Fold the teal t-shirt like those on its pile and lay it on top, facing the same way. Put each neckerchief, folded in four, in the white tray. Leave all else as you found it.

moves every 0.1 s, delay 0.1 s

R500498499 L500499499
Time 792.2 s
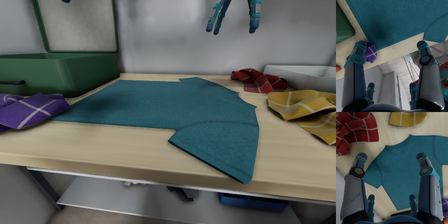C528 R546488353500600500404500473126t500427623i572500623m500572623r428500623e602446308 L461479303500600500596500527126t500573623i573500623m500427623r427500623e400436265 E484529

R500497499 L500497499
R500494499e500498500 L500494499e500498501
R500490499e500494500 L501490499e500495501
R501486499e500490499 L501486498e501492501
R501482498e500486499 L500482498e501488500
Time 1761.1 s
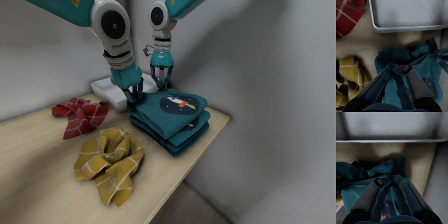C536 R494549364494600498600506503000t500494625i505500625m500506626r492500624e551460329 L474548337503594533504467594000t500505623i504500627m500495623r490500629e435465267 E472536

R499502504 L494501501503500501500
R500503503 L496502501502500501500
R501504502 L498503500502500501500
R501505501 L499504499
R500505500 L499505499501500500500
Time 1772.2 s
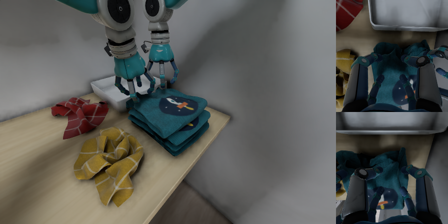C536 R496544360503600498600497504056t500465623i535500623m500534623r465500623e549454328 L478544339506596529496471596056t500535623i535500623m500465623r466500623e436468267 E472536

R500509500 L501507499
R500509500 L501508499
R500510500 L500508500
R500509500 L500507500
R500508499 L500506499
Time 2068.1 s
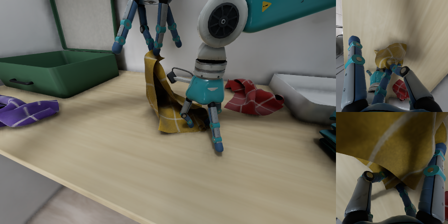C534 R521550312500600501598500522028t500480623i595500610m500521623r408500612e588473294 L493507325500600500432500574000t500503624i585500618m500493627r417500619e426450300 E502534

Rt500505500m500494500
Rt500504500m500494500
Rt500504500m500494500
Rt500504500m500494499
Rt500505500m500493499
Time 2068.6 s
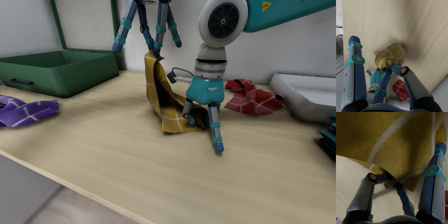C534 R521550312500600501598500522015t500486623i595500610m500514624r408500612e588473294 L493507325500600500432500574000t500503624i585500618m500493627r417500619e426450300 E502534

Rt500505500i501500499m500493499
Rt500503498m500493497
Rt500515491i499500500m500477486r498500498
Rt500523484i497500502m500466473r501500500
Rt500524482i495500504m500467469r503500502
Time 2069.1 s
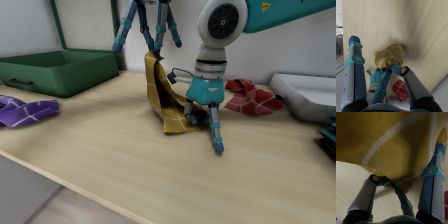C534 R522550312500600500598500522000t500493621i593500612m500507621r408500612e588473294 L493507325500600500432500574000t500503624i585500618m500493627r417500619e426450300 E502534

Ri496500503r504500503
R500500499i497500502m500467470r502500502
Ri498500501r501500501
hold
Ri501500499
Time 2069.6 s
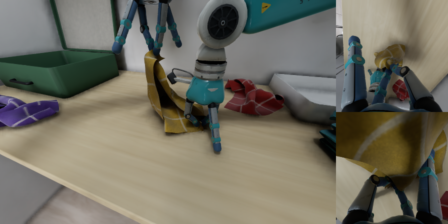C534 R522550312500600501598500522000t500494621i583500619m500507621r414500617e588473294 L493507325500600500432500574000t500503624i585500618m500493627r417500619e425450300 E502534

Rr501500501
Ri503500498
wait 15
R501497499
R501495499
R501491500
R502488500e502490500
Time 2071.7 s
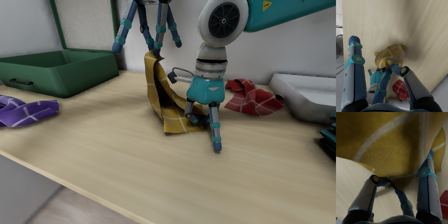C534 R522550312500600500598500522000t500494621i582500619m500507621r416500618e588472294 L493507325500600500432500574000t500503624i585500618m500493627r417500619e425450300 E502534

R502485500
R502485500
R503484500
R503484500
R502486500
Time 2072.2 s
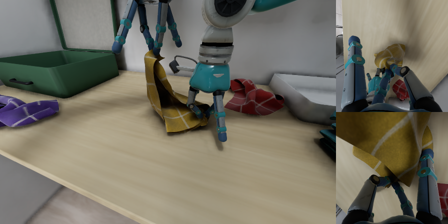C534 R523543312500600500598500522000t500494621i583500619m500507621r416500618e590467293 L493507325500600500432500574000t500503624i585500618m500493627r417500619e426450300 E502534

R502488500
R502490500
R501492499
R500495499
hold
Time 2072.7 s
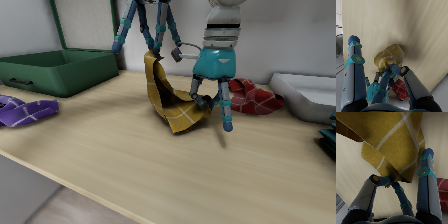C534 R524537312500600500598500522000t500494621i583500619m500507621r416500618e591464293 L493507325500600500432500574000t500503624i585500618m500493627r417500619e425450300 E502534

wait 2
Rt500519485i503500498m500471474r499500499
Rt500504495i504500497m500488490r495500496
Rt500486501i508500494m500511500r491500493
Rt500480503i513500490m500520502r489500492
Rt500479504m500524504
